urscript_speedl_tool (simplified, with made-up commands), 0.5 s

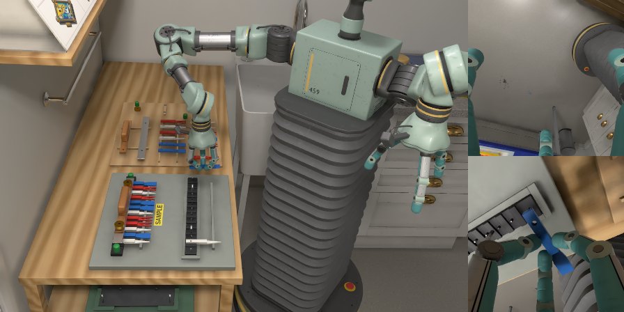R -37 931 1275, 7 100 1, 82 -7 56, 13, tips 0 -15 146, 15 8 147, -12 5 146. L 390 558 755, 0 100 0, -81 0 59, 142, tips 0 82 147, 71 -41 147, -71 -41 147. Base. Camera 1818, 4 57 82, 100 -7 0

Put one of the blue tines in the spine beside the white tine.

right: speedl(in_tool([-0.203, -0.124, -0.026, -0.08, -0.06, 0.01]), a=5)
right: rq_move(255)
right: set_thumb([0.000, 0.000, 0.000])
right: set_index([0.000, 0.000, 0.000])
right: set_middle([0.000, 0.000, 0.000])
left: speedl(in_tool([0.000, -0.001, 0.000, 0.00, 0.00, 0.00]), a=5)
left: rq_move(0)
left: set_thumb([0.000, 0.000, 0.000])
left: set_index([0.000, 0.000, 0.000])
left: set_middle([0.000, 0.000, 0.000])
set_base([0.000, 0.000, 0.000])
